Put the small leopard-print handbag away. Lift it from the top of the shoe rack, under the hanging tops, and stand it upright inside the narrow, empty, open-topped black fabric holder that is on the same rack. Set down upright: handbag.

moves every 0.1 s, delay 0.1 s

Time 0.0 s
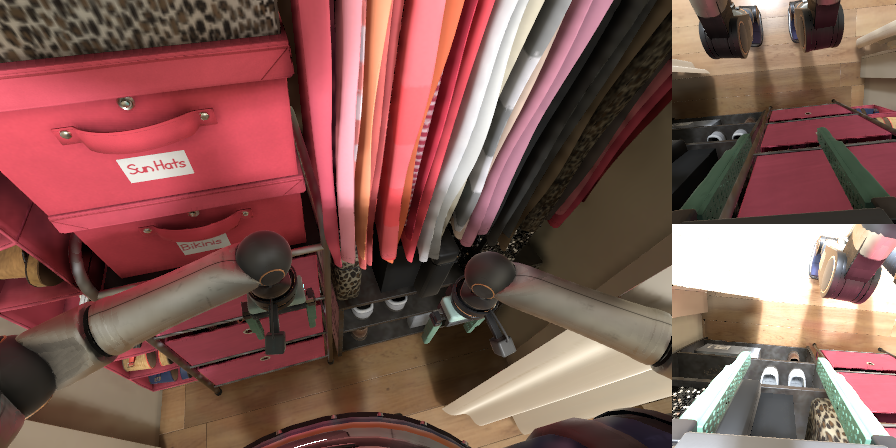C552 R556668308500600500403501476080e612593267 L478649304500600500403500476080e416595269

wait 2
R499502503502501499500
R498504508504502498500
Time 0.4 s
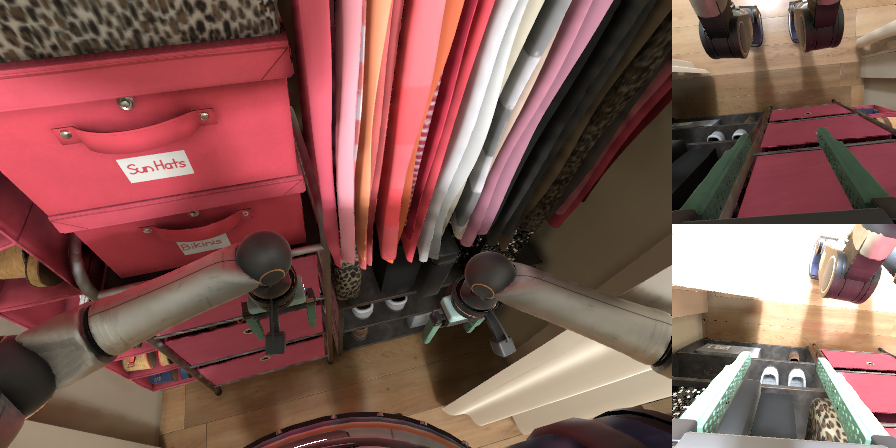C552 R556668308500600500403501476080e612593267 L478649304501600500403500476080e416595269

R497506512507503498500
R496507517510504497500
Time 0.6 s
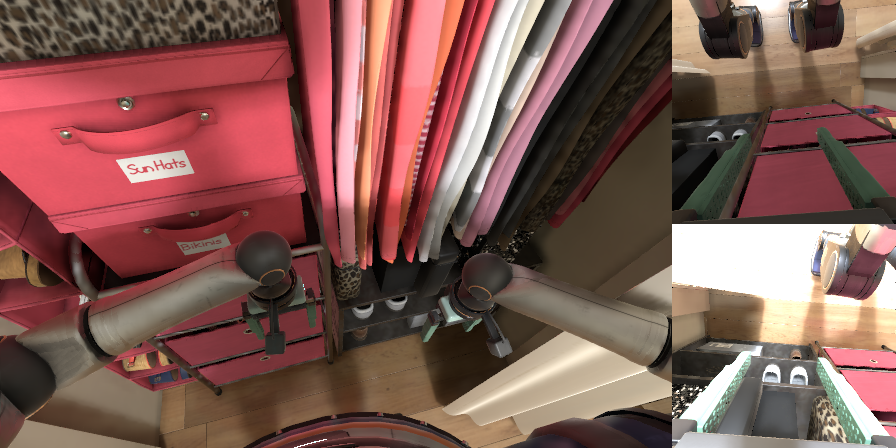C552 R556669310502600503403503478080e611594267 L478649304500600500403500476080e416595269

R494507521512505497500
R491506526515506497500
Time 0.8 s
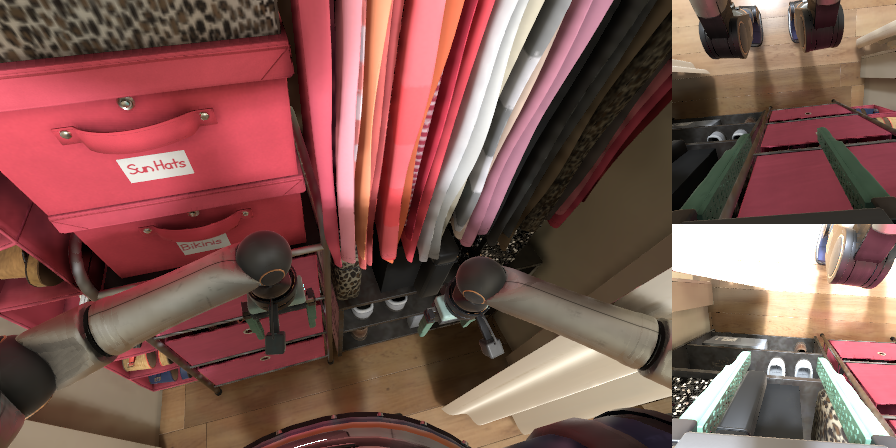C552 R555670313504599510402506481080e609596267 L478649304500600500403500476080e416595269

R488505528518506497500
R486502529520506497500
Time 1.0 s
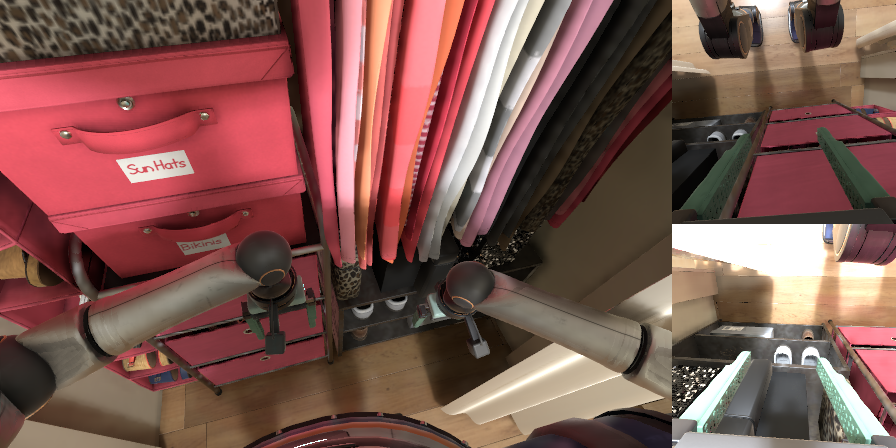C552 R553672319507598521401510486080e606599267 L478649304500600500403500476080e416595269

R482497530521506499500
R479492530522506500500
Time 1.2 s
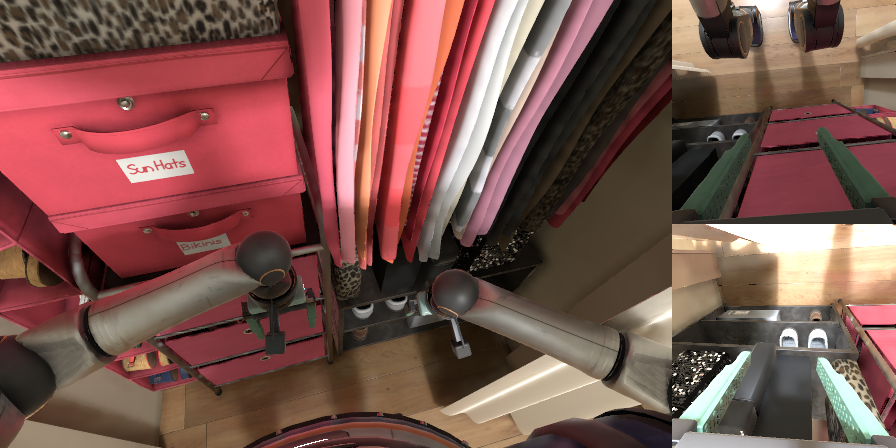C552 R551672324510595531401513491080e602603266 L478649304500600500403500476080e416595269

R475488529523505501500
R473484527522504502500e478514499
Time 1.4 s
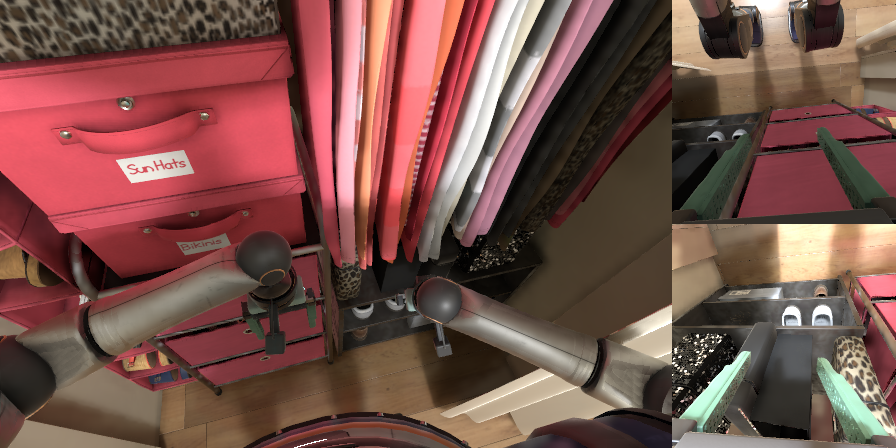C552 R547671331512588545401514498080e597607266 L478649304500600500403500476080e416595269

R472481523522503502500e479512500
R471478520521502503500
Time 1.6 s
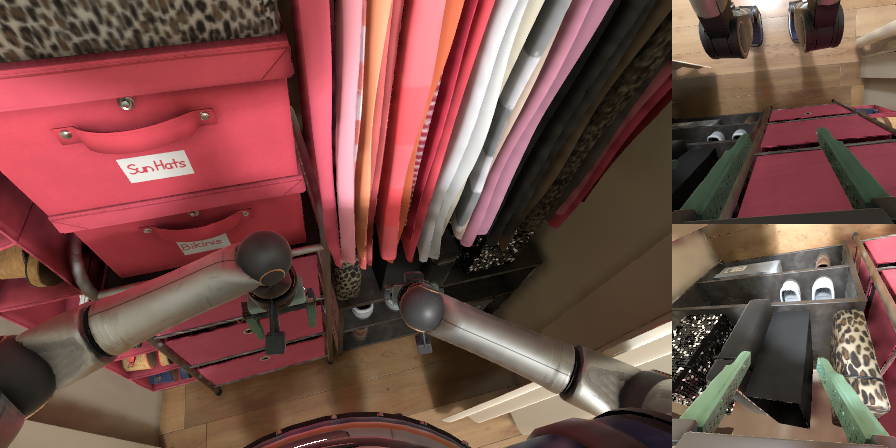C552 R540668338513578562401512505080e592611265 L478649304500600500403500476080e416594269

R472477516519501504500
R475478512517501504500
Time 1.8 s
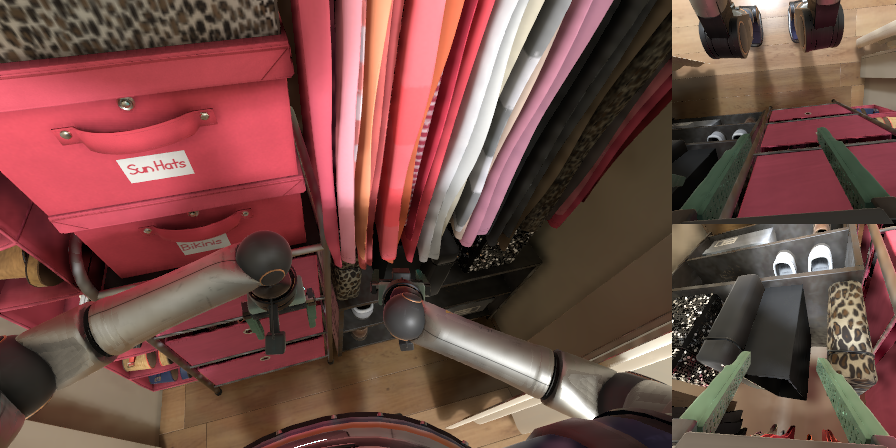C552 R533663342513567573401509509080e588613265 L478649304500600500403500476080e416595269

R477479509515500504500
R482483506511499503500
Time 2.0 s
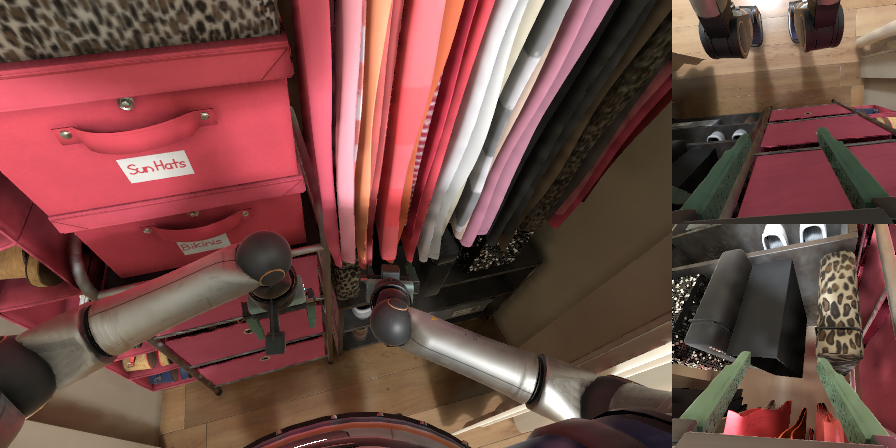C552 R528658345512557581401505511080e584615265 L478649304500600500403500476080e416595269

R488489504507500502500
R494494502504500501500
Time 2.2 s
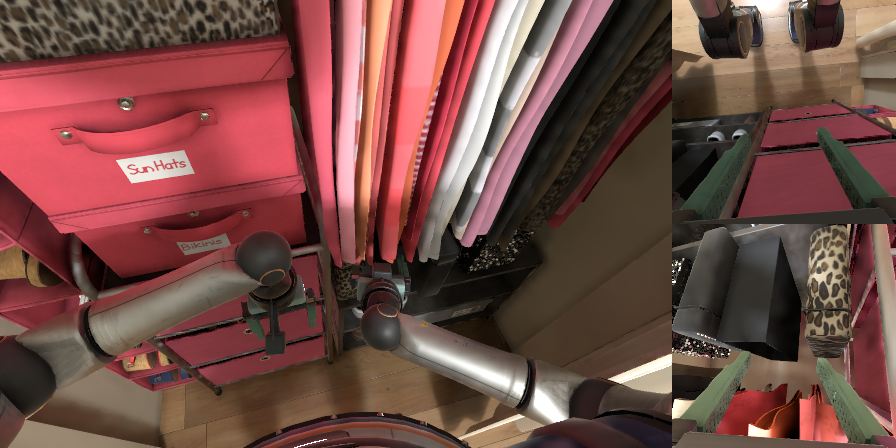C552 R523654347510550586401501510080e581616264 L478649304500600500403500476080e416595269

R497497501
hold
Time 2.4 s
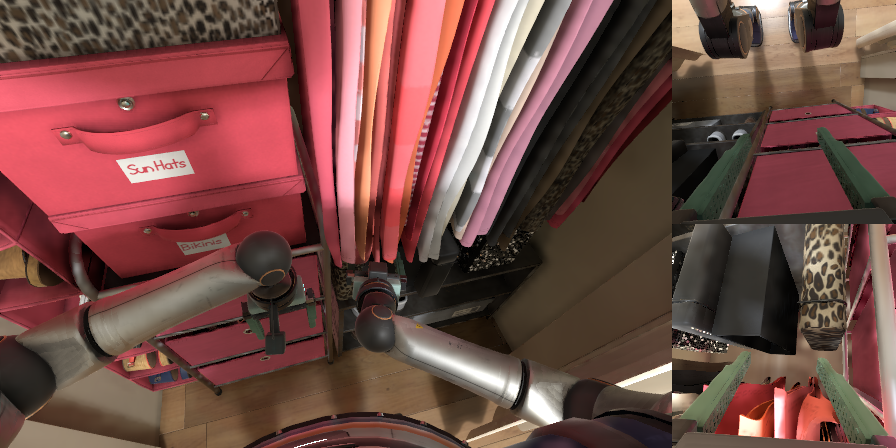C552 R522653347510547588401500511080e580617264 L478649304500600500403500476080e416595269

R500500500
hold
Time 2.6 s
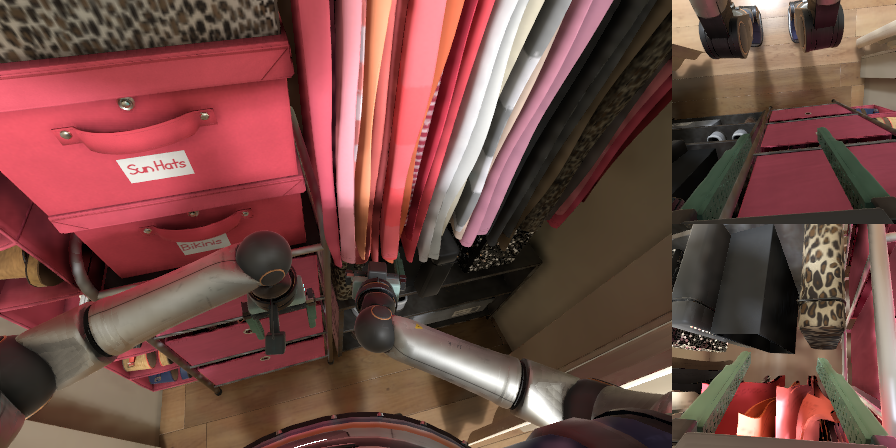C552 R522652347509547588401500510080e580617264 L478649304500600500403500476080e416595269

hold
hold
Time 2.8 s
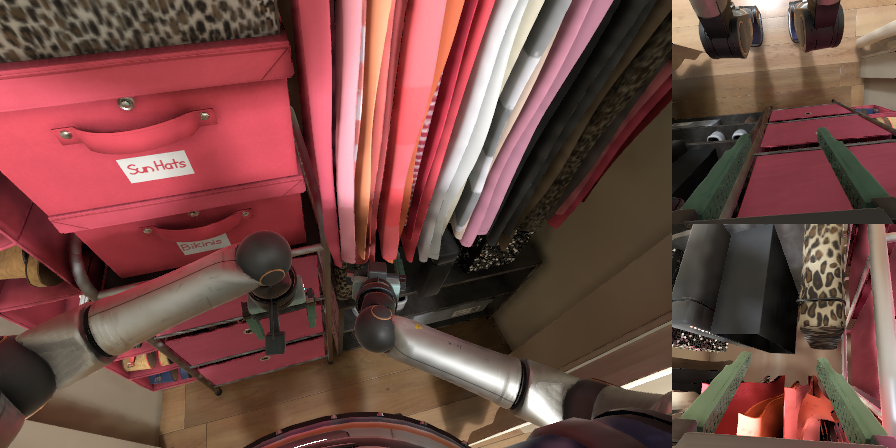C552 R522652347509547588401500510080e580617264 L478649304500600500403500476080e416595269

hold
hold
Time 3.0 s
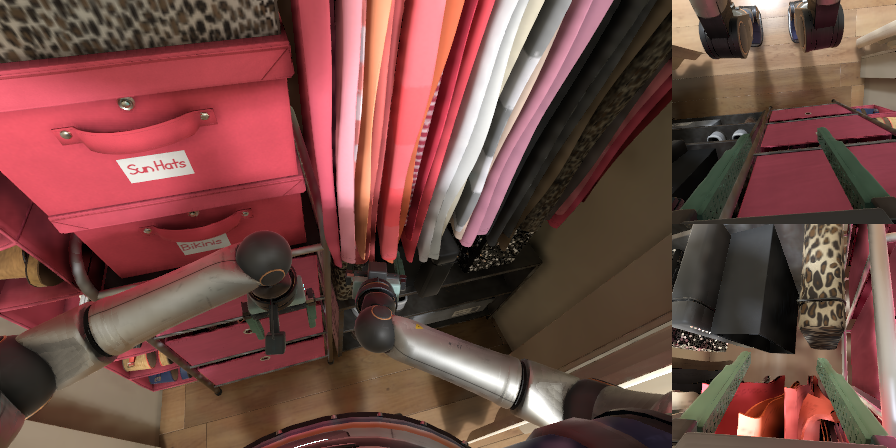C552 R522652347509547588401500510080e580617264 L478649304500600500403500476080e416595269

hold
hold
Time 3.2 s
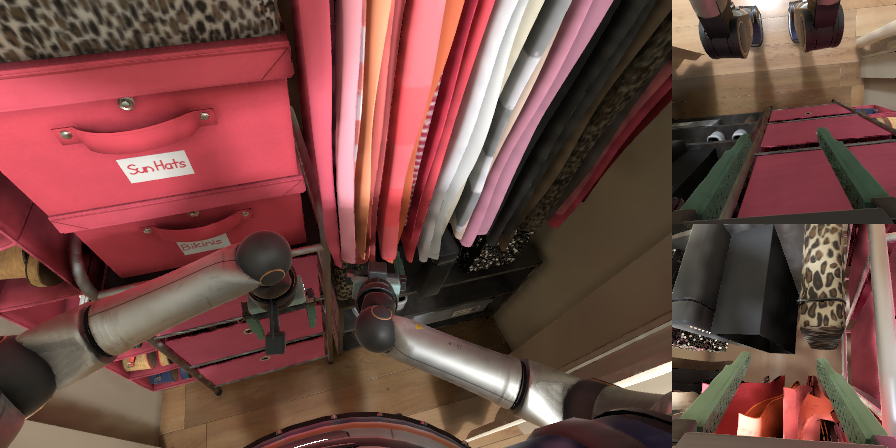C552 R522652347509547588401500510080e580617264 L478649304500600500403500476080e416595269

hold
R498502502503498500500
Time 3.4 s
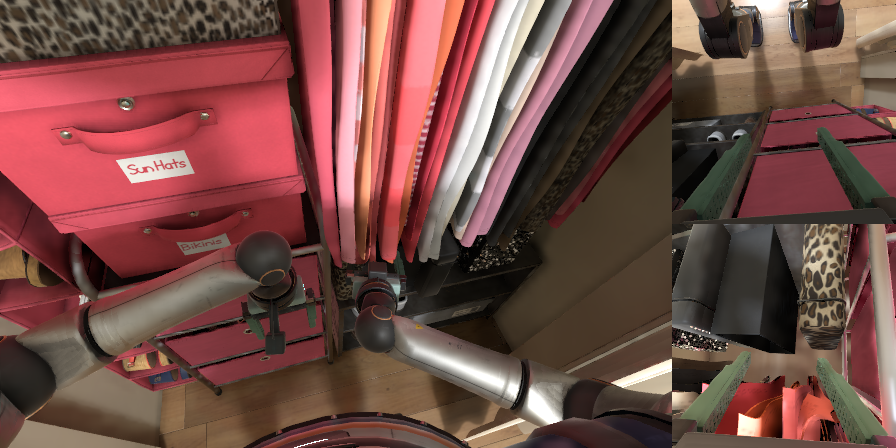C552 R522652347509547588401500510080e580617264 L478649304500600500403500476080e416595269

R495503504506495501500
R492505506508492501500
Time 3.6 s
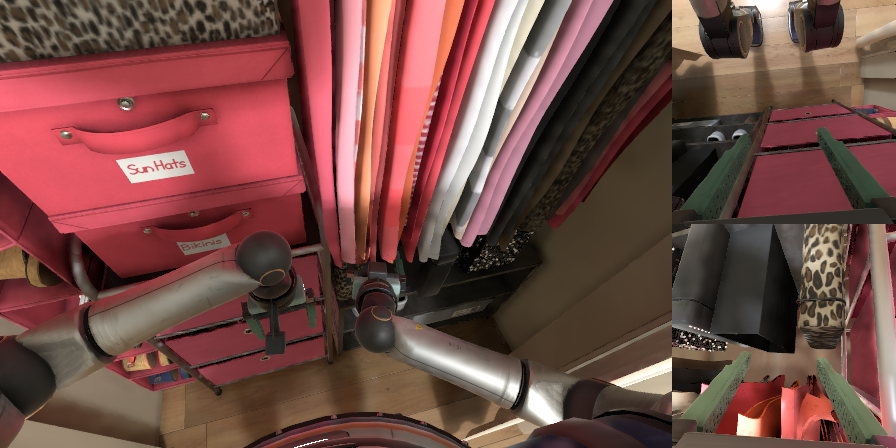C552 R521653348508545589400500509080e580617264 L478649304500600500403500476080e416595269

R490506507509491501500
R489507508510490501500
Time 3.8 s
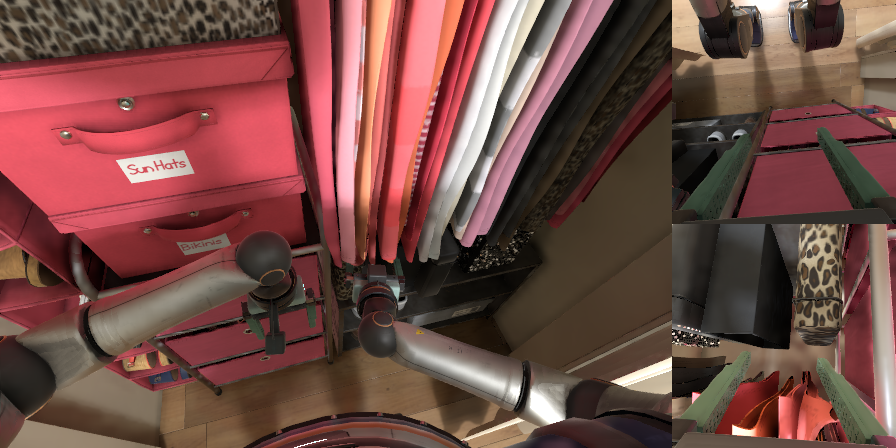C552 R520653348505542591400499506080e581616264 L478649304500600500403500476080e416595269

R489507508510490501500
R490507508510490501500
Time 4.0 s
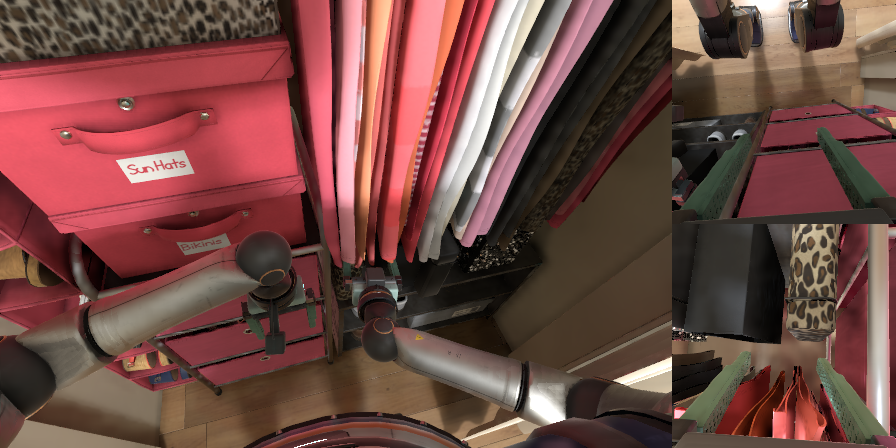C552 R517655351496533594400498496080e581616265 L478649304500600500403500476080e416595269

R489507507511489501500
R489506508511489501500
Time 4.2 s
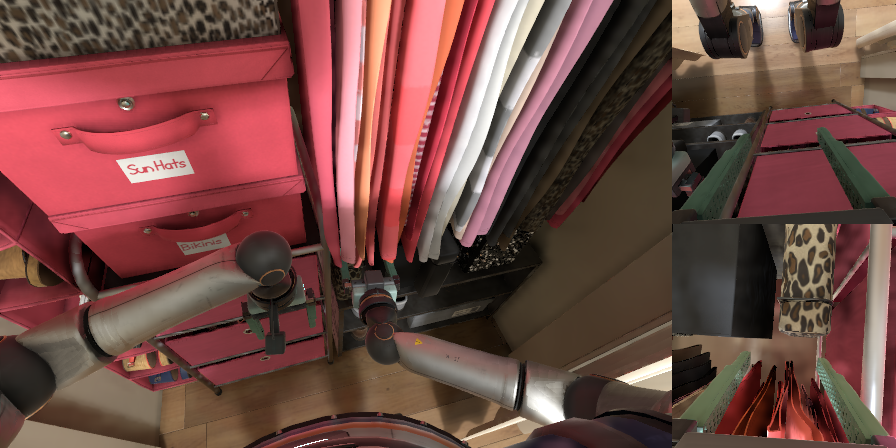C552 R515657352489526596401498489080e581616266 L478649304500600500403500476080e416595269

R489507508509490501500
R490509513507493500500
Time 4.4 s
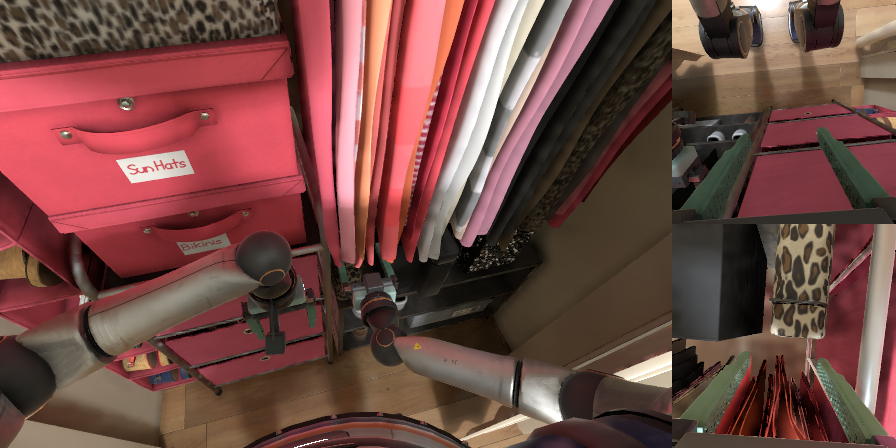C552 R512658354480517597402499480080e581616267 L478649304500600500403500476080e416595269

R491512518505495500500
R492512521
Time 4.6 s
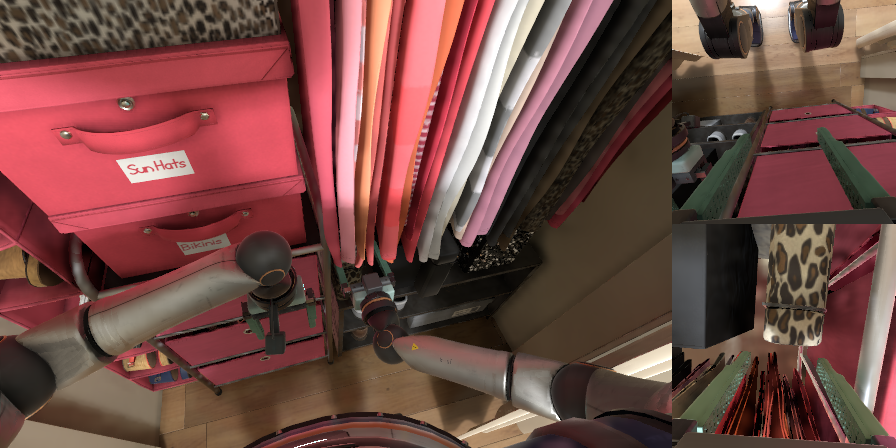C552 R510660357475511596403500475080e578616270 L478649304500600500403500476080e416595269

R494511521
R494509518
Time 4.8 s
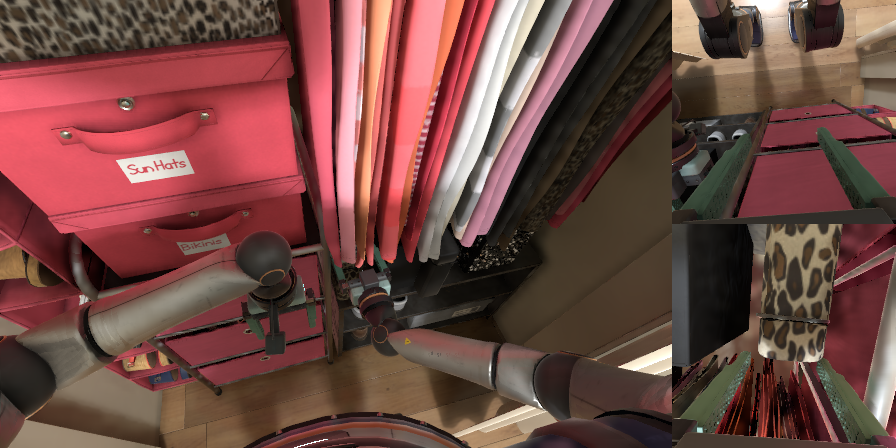C552 R508663361472509596404500472080e574616273 L478649304500600500403500476080e416595269

R496508515
R498505509
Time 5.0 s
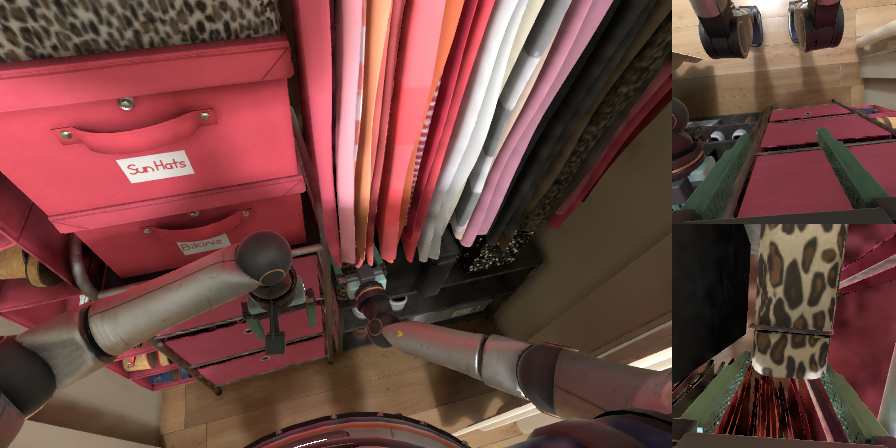C552 R507664365472509596404500472080e569616276 L478649304500600500403500476080e416595269

hold
hold
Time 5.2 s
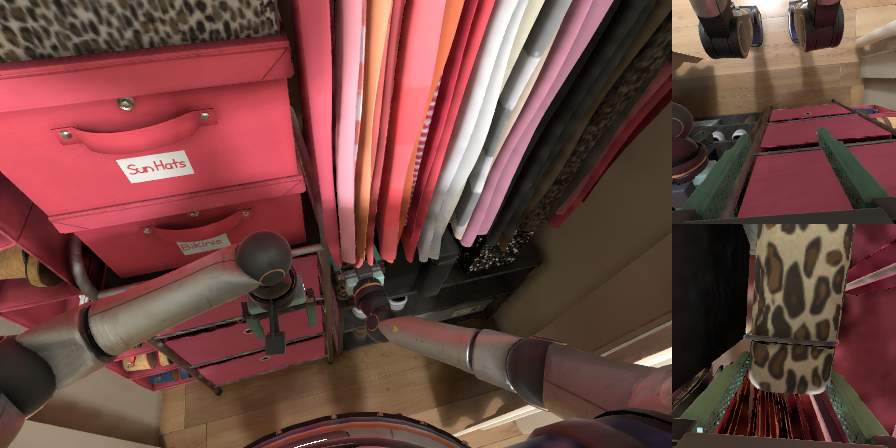C552 R506666368472509596404500472080e567615277 L478649304500600500403500476080e416595269

hold
hold
